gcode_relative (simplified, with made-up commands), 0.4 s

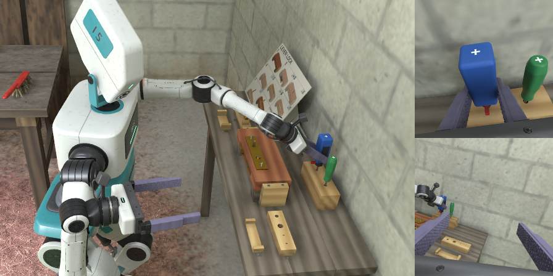R 352 -388 1181, 91 41 -7, 41 -91 6, 128. L 808 139 960, 80 19 -57, 23 -97 0, 42. Base. Camera 399 -1190 1944, -1 81 -58, 100 6 7

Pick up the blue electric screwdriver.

T2 G91 G1 X0.3 Y-0.4 Z44.2 A0.0 B0.0 C0.0 S1.4
